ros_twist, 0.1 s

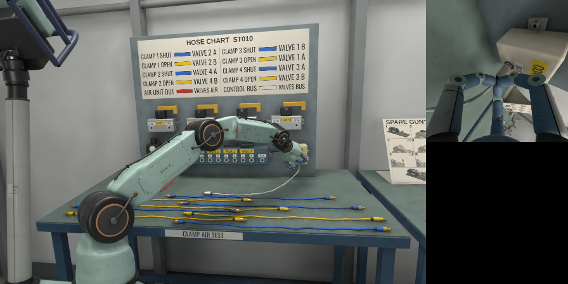R 626 -570 96, 65 -42 -64, 27 -65 71, 2, tips 0 -11 134, 9 4 130, -4 4 134. Base. Camera -706 -402 463, 97 16 -19, 15 -99 -4

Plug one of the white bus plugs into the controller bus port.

twist: {linear: {x: 0.025, y: 0.003, z: -0.002}, angular: {x: 0.02, y: -0.01, z: -0.02}}
gripper: {position: 0.000}
thumb: {thumb_x: 0.000, thumb_y: 0.010, thumb_z: -0.010}
index: {index_x: 0.000, index_y: 0.000, index_z: 0.000}
middle: {middle_x: 0.000, middle_y: 0.000, middle_z: 0.000}
cmd_vel: {linear: {x: -0.002, y: 0.000}, angular: {z: -0.01}}
